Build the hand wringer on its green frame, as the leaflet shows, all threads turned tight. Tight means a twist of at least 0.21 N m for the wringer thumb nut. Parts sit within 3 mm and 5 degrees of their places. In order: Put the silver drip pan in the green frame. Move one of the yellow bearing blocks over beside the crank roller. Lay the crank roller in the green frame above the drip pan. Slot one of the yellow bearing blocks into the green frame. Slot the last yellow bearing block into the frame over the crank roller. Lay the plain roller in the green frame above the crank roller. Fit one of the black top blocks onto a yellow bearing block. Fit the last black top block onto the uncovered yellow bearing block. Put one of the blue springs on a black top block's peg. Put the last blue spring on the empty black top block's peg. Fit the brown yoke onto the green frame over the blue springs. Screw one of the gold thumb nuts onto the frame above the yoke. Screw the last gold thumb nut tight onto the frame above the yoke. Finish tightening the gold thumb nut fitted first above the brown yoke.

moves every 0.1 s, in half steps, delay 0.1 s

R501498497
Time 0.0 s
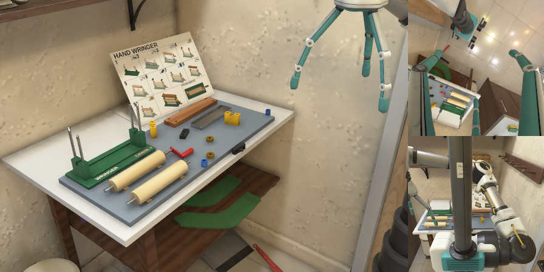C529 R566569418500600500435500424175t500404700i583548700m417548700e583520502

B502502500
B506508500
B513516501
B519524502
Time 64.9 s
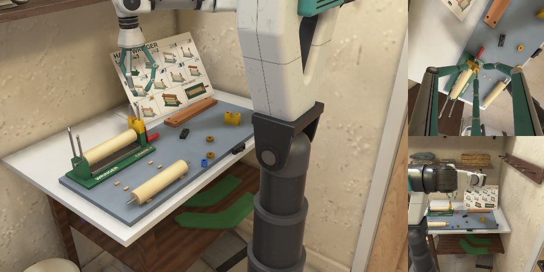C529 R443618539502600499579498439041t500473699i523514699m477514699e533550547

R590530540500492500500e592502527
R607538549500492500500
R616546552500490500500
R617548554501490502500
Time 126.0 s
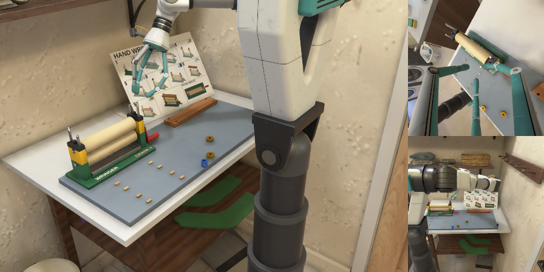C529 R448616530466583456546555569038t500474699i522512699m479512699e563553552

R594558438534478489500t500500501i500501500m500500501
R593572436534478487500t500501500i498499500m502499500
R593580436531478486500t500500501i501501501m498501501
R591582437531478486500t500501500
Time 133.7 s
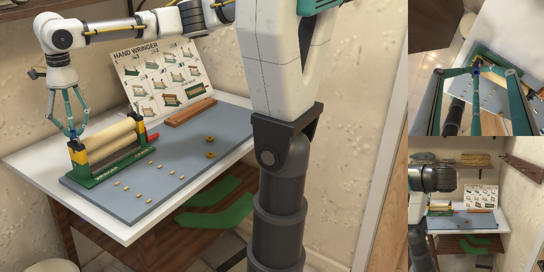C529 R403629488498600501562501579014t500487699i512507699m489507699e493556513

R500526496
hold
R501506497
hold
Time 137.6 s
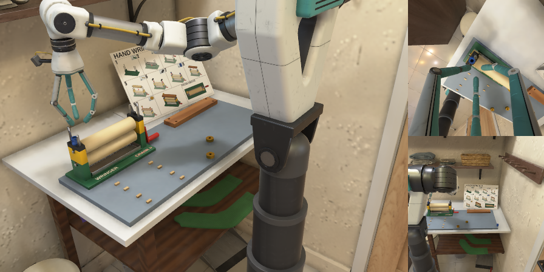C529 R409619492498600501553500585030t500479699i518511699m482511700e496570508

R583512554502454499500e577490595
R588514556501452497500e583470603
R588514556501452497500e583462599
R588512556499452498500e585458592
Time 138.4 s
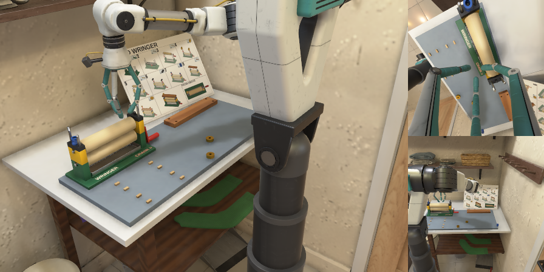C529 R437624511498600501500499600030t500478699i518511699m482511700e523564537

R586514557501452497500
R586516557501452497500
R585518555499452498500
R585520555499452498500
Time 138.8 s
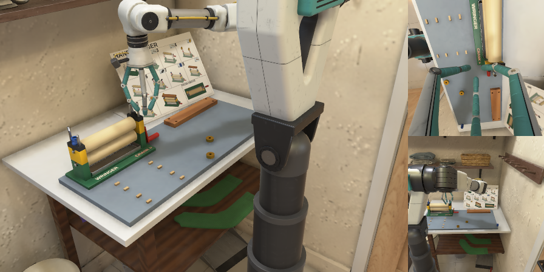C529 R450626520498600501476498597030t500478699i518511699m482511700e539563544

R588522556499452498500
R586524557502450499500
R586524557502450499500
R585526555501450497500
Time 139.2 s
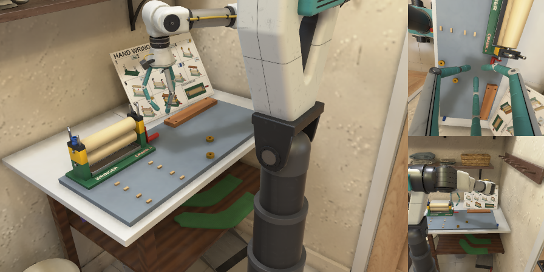C529 R464630530498600501449499586030t500478699i518511699m482511700e555561549

R585524555501452497500
R586524557501452497500
R588526556500452500500
R588526556500450500500
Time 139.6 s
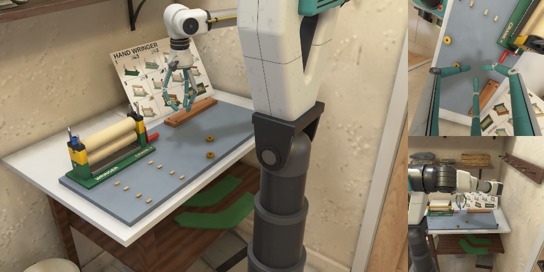C529 R480635541499600501425499566030t500478699i518511699m482511700e570558551

R588524556500450500500
R586524557501450497500
R586524557501452497500
R586524557502452499500
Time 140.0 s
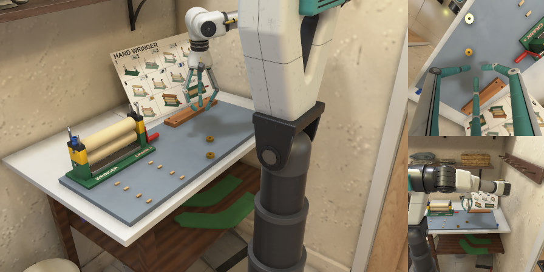C529 R495640551499600500409499541030t500478699i518511699m482511700e585553550

R586524557500452500500
R586524557500450500500
R586524557500450500500
R587526554502450499500
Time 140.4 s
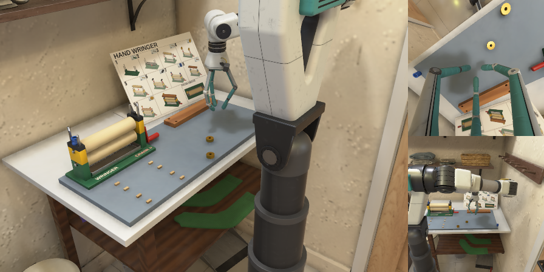C529 R510645561499600500401499514030t500478699i518511699m482511700e597548549

R588524556502452499500
R588524556502452499500
R586524557499450498500
R586524557500450500500
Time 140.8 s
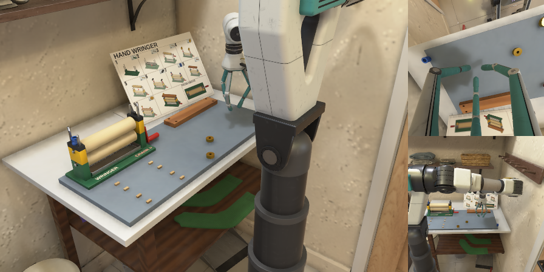C529 R524649571499600500401499486030t500478699i518511699m482511700e606544546

R585524555502450499500
R586524557502450499500
R586524557502452499500
R586524557500452500500
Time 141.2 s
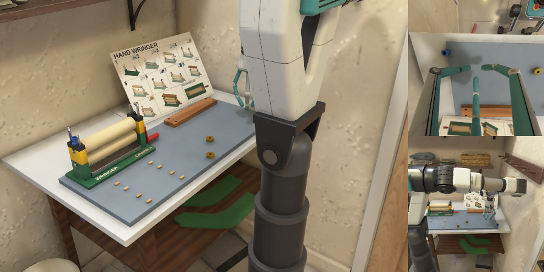C529 R539654581499600500409499458030t500478699i518511699m482511700e612540544

R585524555500452500500
R585522555502452499500
R576522548502456499500
R564522539502462499500
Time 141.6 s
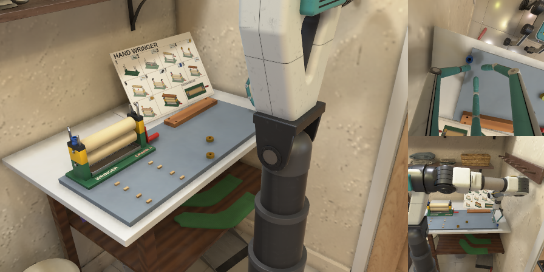C529 R553659591499600500424499435030t500478699i518511699m482511700e616538543

R545524528502474499500
R530524516501484497500
R513518506
R504510500500496500500
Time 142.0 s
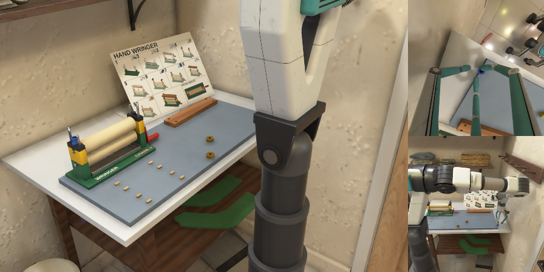C529 R561662596500600500434500425029t500478699i517509698m482511700e616538542

Ri502503502
Ri503506503
Ri504507503
Ri504509503
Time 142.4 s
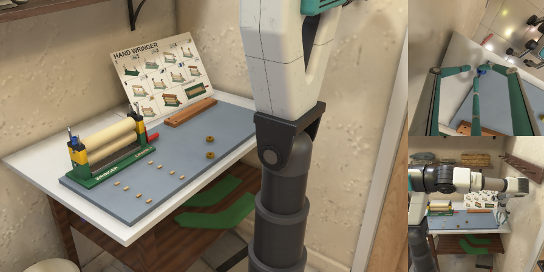C529 R562664597500600500435500424027t500478699i516505698m482511700e616539542

Ri505510503
Ri505511503
Ri506512503
Ri506513503
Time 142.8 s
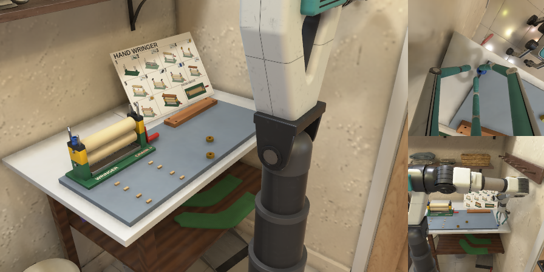C529 R562663597500600500436500424027t500478699i516506698m482511700e616538542

R495502491i507513503
Ri507514503
Ri507514503
Ri507515503
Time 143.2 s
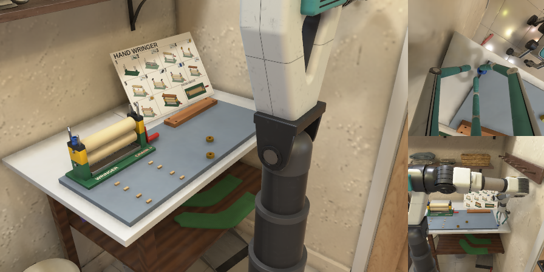C529 R562663597500600500436500424028t500478699i517507698m482511700e616538542

R495494491i507515504
R494482490t500499500i507516503m499501500
R494476490498502505500t500498500i505516503m498501500
R499472492495502508500i499499499
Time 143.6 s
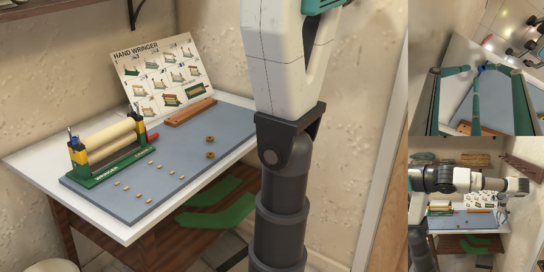C529 R562663597500600499436500423037t500478699i524519702m481511700e616538542

R503478492493502509500i496490498
R503486492491502510500i495489498
R502498493491502510500
R502502493493502509500
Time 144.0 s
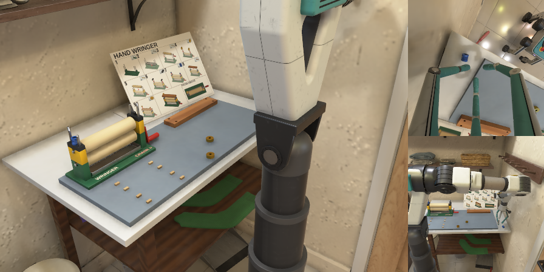C529 R561659595495600495435493424035t500477699i521513700m480512700e618536541

R502504493
R502502493
R500500496499500503500
hold
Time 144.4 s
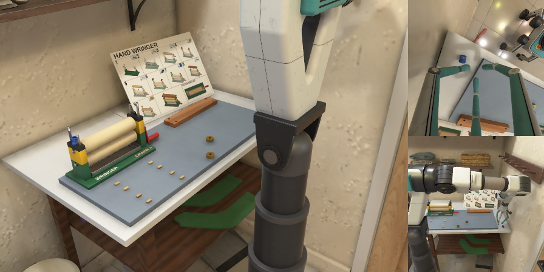C529 R561660595491599493435489425034t500477699i520512700m480512700e618536541

hold
hold
hold
R501496497499506498500t500501500i498498499m502499499
R504498499499514498500t500505499i492495498m507496498
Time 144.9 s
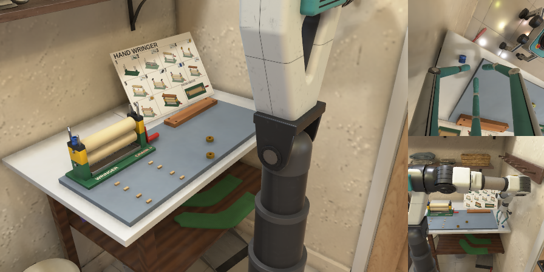C529 R561660595491599492435488425034t500477699i520512700m480512700e618536541

R505498502500526496500t500501500i499499500m501500500
R508500503500534496500
R508500505500540494500m497502501
R508500505500544494500
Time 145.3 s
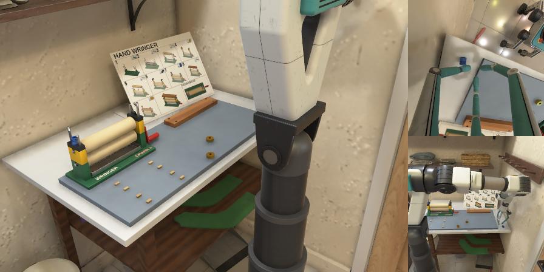C529 R562661595491599493428489432027t500479699i517510699m483510699e618536541

R508500505500546494500
R508500505500548494500
R510500505500548494500
R510500505500548496500
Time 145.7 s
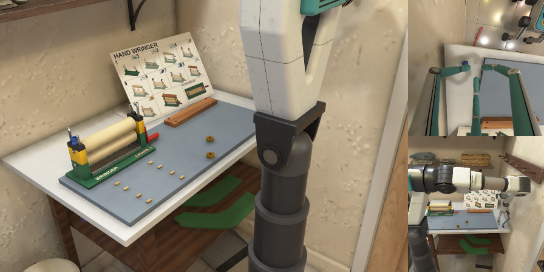C529 R564661597494600495411492455031t500478699i519511700m481511699e618536542

R510500505500548496500
R508500505500548496500
R508500505500546496500
R508500505502546495500
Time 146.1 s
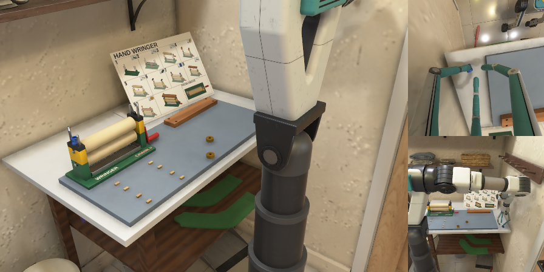C529 R565662599495600496402495482031t500478699i519511700m481511699e618536541

R509500507502546495500
R509500507502548495500
R509500507502548495500
R508500505502548495500
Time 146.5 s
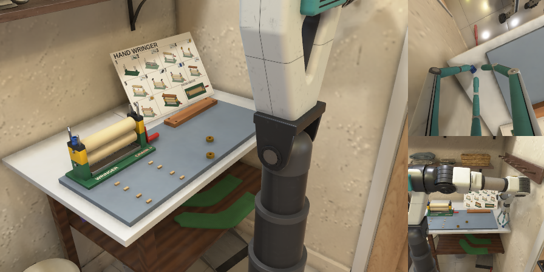C529 R567662600497600498400497509031t500478699i519511700m481511699e617537542

R508500505501544497500
R508500503501540497500
R507500502501530497500e491502505
R504502500501520497500
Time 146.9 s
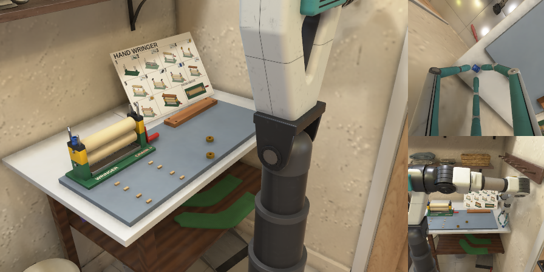C529 R568663602499600499405499532031t500478699i519511700m481511699e617538542

R502500499502512499500
hold
R501498497
hold
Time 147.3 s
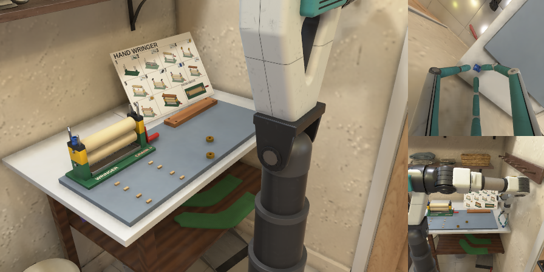C529 R569664602500600500410500543031t500478699i519511700m481511699e616537542

hold
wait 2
R500506494
R500514494499500498500
R500522494
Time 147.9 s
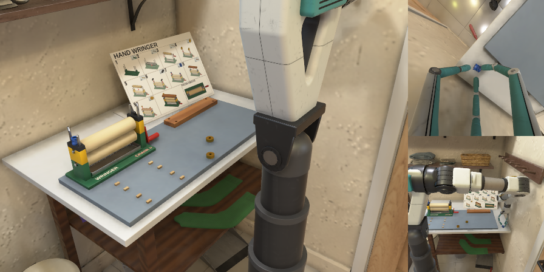C529 R569664602500600500410500543031t500478699i519511700m481511699e616537542

R500524496
R499524496
R500522496
R501514497
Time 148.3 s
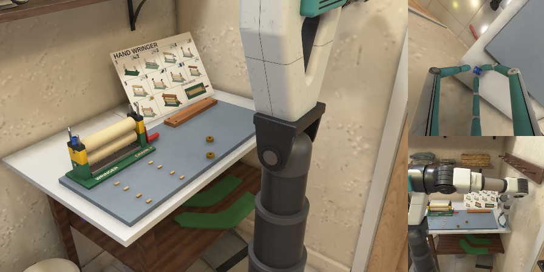C529 R569668602501600499410501543031t500478699i519511700m481511699e614540543

hold
hold
hold
Rt500504500i495497500m504497500
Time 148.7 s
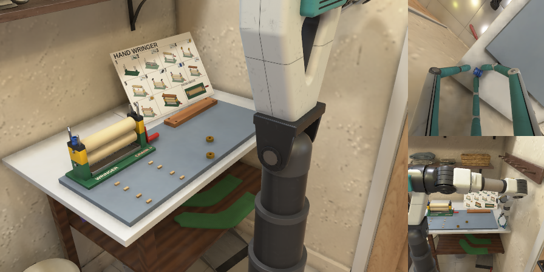C529 R569671602501600499410501543031t500478699i519511700m481511699e614541543

hold
Rt500504500i495497500m504497500
Rt500504500i496498500m504498500
Rt500504500i499500500m500501500
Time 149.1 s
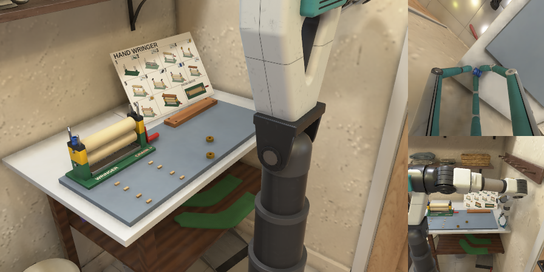C529 R569671602501600499410501543021t500482699i514508700m485508700e614541543

Rt500501499i496498498m504498498
Rt500504498i490495496m509495496
Rt500508497i485492494m515492495
hold
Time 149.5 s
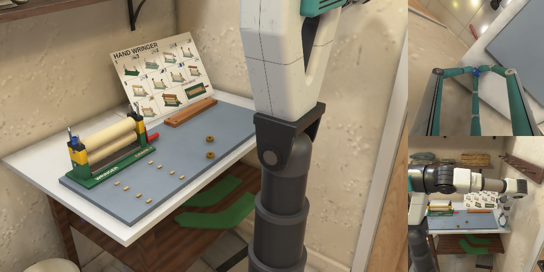C529 R569671602501600499410501543016t500487698i513505699m485506698e614541543

hold
Rt500503499i485495495
Rm514496495
Rm514497495
hold
